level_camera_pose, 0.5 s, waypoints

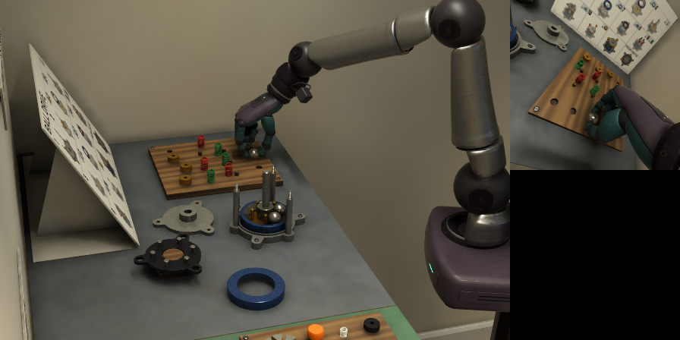R 18 829 1605, 0 100 0, -98 0 -20, 11, tips 15 28 124, 15 64 125, 6 44 73, -10 41 65, -21 39 59. Base. Camera 844, 1 48 88, 100 -3 0
R504707651500600500402500480011t500500500i500500500m500500500r500500500l500500500 B500500500

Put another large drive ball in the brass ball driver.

R505703651500600500402500480000t501508498i501492497m500500494r500500494l501501496
